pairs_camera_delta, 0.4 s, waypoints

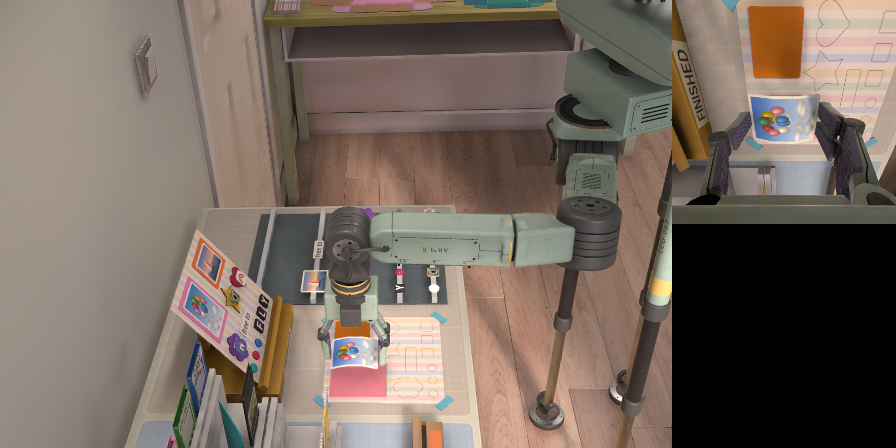R 32 214 1357, 5 80 60, 100 -1 -8, 80. Base. Camera 1031, -6 -80 -60

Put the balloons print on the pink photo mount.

position x=+5 y=+33 z=+0 rotation rx=-0.3 ry=+0.0 rz=+0.0 grip=-1 | base forward=+0 left=+0 turn_left=+0.0
